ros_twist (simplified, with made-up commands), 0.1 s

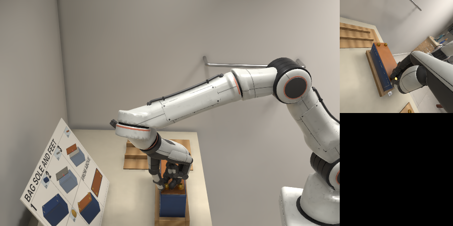R 569 102 139, 1 -1 -100, -66 -75 0, 5, tips 22 54 176, 34 76 178, 9 83 178, -14 58 84, -30 58 76. Base. Camera 431 1059 862, 12 -89 -45, -99 -16 4

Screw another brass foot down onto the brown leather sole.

twist: {linear: {x: -0.005, y: -0.005, z: 0.011}, angular: {x: -0.03, y: -0.02, z: 1.50}}
gripper: {position: 0.006}
thumb: {thumb_x: 0.000, thumb_y: -0.012, thumb_z: 0.002}
index: {index_x: 0.002, index_y: 0.014, index_z: 0.003}
middle: {middle_x: 0.002, middle_y: 0.014, middle_z: 0.003}
ring: {ring_x: 0.000, ring_y: 0.000, ring_z: 0.000}
little: {little_x: 0.001, little_y: -0.005, little_z: 0.012}
cmd_vel: {linear: {x: 0.000, y: 0.000}, angular: {z: 0.00}}
